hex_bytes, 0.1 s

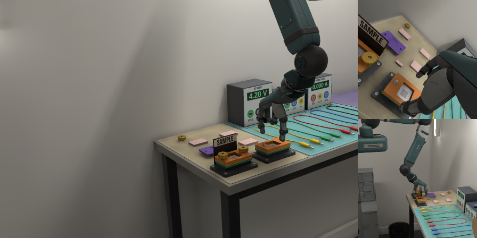R 229 364 1014, -1 100 0, -50 -1 86, 40, tips 15 9 124, 15 84 125, 6 44 74. Camera 430, -2 29 96, 100 8 0

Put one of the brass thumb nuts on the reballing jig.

82784F7CC7D6832838ADA80188A800800776800800800800
